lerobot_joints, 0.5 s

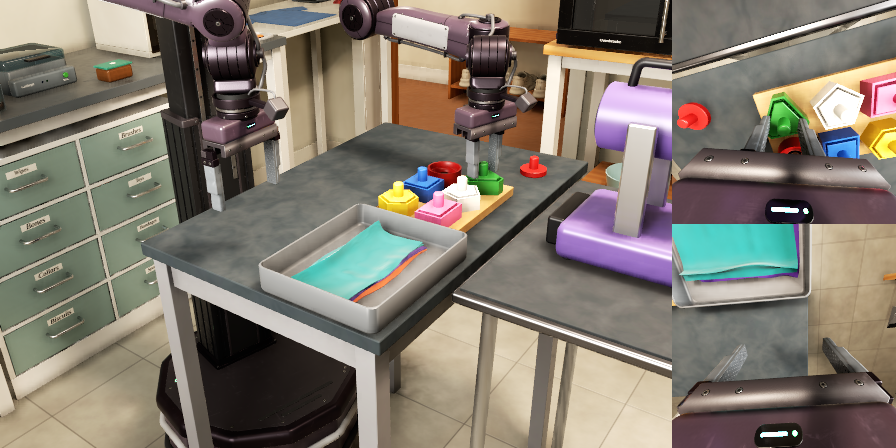R joints 65 47 -91 101 -73 -20 126, 417 -196 136, 0 0 -100, 26 -97 0, 110. L joints 14 6 9 73 -59 -87 43, 495 256 64, 0 0 -100, -8 -100 0, 40. Torso joints 907. Base. Camera 1307 -673 570, -72 52 -45, 60 80 -5
{"right_j1.pos": 65.1, "right_j2.pos": 47.0, "right_j3.pos": -91.2, "right_j4.pos": 100.9, "right_j5.pos": -73.5, "right_j6.pos": -20.2, "right_j7.pos": 126.3, "right_grip.pos": 100, "left_j1.pos": 14.3, "left_j2.pos": 5.7, "left_j3.pos": 9.5, "left_j4.pos": 73.2, "left_j5.pos": -58.6, "left_j6.pos": -86.5, "left_j7.pos": 43.5, "left_grip.pos": 36, "t1.pos": 906.9, "forward.pos": 0.0, "left.pos": 0.0, "turn_left.pos": 0.0}

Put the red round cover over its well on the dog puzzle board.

{"right_j1.pos": 65.1, "right_j2.pos": 47.0, "right_j3.pos": -91.2, "right_j4.pos": 100.9, "right_j5.pos": -73.5, "right_j6.pos": -20.2, "right_j7.pos": 126.3, "right_grip.pos": 100, "left_j1.pos": 14.8, "left_j2.pos": 1.4, "left_j3.pos": 15.4, "left_j4.pos": 76.8, "left_j5.pos": -62.0, "left_j6.pos": -93.0, "left_j7.pos": 42.2, "left_grip.pos": 36, "t1.pos": 906.9, "forward.pos": 0.0, "left.pos": 0.0, "turn_left.pos": 0.0}
